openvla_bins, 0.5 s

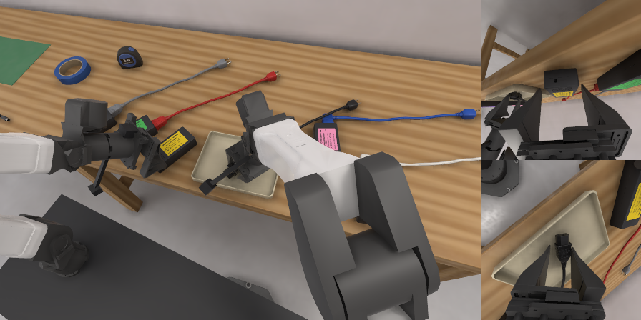R -13 23 669, -13 17 98, -54 -84 8, 39. L -222 -7 699, 58 -9 81, -68 -60 42, 75. Camera 618, -9 -50 -86

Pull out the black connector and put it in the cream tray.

136 126 65 163 115 133 253 123 106 86 129 128 128 254
